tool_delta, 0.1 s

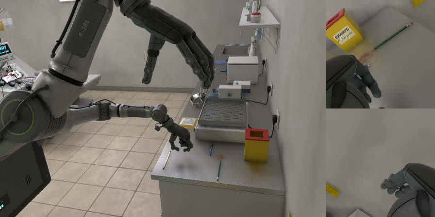R 15 180 578, 0 100 0, 96 0 -27, 114, tips 18 -13 147, 25 124 148, 5 125 149, -15 125 145, -33 123 122. L 41 804 1259, -1 100 0, -97 -1 24, 9, tips 20 -37 128, 21 -75 130, 7 -52 88, -12 -48 79, -25 -47 70. Camera 1747, -3 40 92, 100 7 0

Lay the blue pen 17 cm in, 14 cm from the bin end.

R500500500500500500500 L470447501501499502499t500500501i500500500m500500500r500500500l500500500
